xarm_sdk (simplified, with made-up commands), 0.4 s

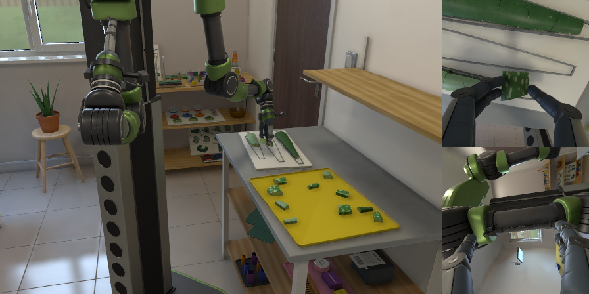R 117 -263 1373, -57 81 14, -12 9 -99, 126, tips 0 -75 146, 12 74 147, -12 74 147. L 167 587 872, 0 4 -100, 68 -73 -3, 38, tips 0 28 145, 12 -25 146, -12 -29 147. Base. Camera 784 -940 1530, -45 80 -39, 87 49 0
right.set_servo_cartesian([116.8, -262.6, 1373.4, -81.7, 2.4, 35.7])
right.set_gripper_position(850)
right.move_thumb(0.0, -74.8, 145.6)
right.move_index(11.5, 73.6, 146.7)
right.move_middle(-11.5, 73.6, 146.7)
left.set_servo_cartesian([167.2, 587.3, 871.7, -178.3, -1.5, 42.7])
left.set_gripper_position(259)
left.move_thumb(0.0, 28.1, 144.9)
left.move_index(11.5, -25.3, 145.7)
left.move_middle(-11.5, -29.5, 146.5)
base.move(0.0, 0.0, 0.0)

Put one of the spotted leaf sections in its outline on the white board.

right.set_servo_cartesian([116.6, -262.5, 1373.4, -81.7, 2.3, 35.7])
left.set_servo_cartesian([132.2, 662.4, 870.0, -180.0, 0.2, 85.5])
left.set_gripper_position(160)
left.move_thumb(0.0, 24.0, 144.1)
left.move_index(11.5, -25.1, 145.3)
left.move_middle(-11.5, -23.8, 145.5)
